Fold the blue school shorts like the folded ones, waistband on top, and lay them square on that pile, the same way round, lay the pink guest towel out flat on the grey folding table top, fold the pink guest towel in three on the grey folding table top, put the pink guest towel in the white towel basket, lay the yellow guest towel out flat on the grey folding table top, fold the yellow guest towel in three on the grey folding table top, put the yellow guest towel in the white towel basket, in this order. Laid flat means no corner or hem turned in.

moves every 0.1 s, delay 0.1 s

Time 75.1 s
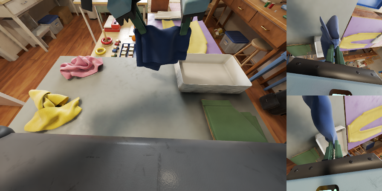C559 R534541336518593533503466594006e592498283 L501540337544585529504466594006e407509292

hold
B497499500
B488494500
B475488500
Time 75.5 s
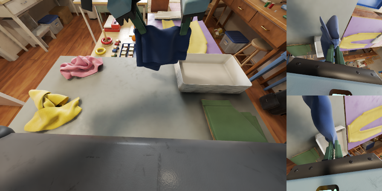C559 R534541336518593533503466594006e592498283 L501540337544585529504466594006e407509292

R502498496 B461482501
B452477501
B448475501
L500499499 B450476500
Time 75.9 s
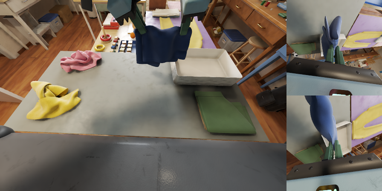C559 R534541336519593533503466594006e592498283 L501540337544585529504466594006e407509292

B455478500
B464483501
B476489501
B491495500
